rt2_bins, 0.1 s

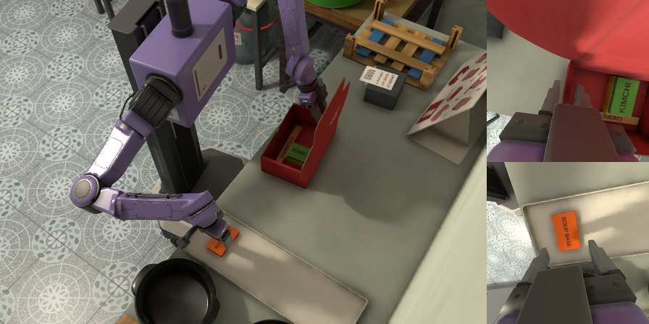R 360 -435 80, 2 13 -99, 99 -14 0, 78. L 470 104 78, 41 0 -91, -2 -100 0, 32. Base. Camera 778 -924 1387, -29 48 -83, 89 45 -6

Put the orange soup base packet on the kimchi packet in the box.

0 128 130 126 128 128 128 44 128 128 128 128 128 128 169 128 128 128
